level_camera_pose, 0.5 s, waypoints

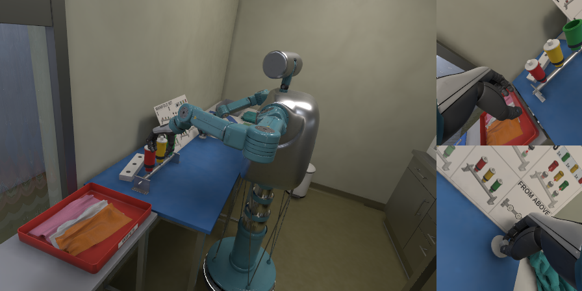R 14 688 1657, -2 100 0, -96 -2 28, 4, tips 15 36 124, 21 60 126, 4 50 124. L -147 467 889, -6 100 3, 92 7 -39, 40, tips 15 -19 124, 21 -74 126, 4 -74 126. Base. Camera 724, 7 41 91, 98 -17 0
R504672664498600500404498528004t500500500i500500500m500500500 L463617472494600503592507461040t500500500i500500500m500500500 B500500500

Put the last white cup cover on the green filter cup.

R503660663498600500404498527000t503513496i500487496m500499499 Li500501500
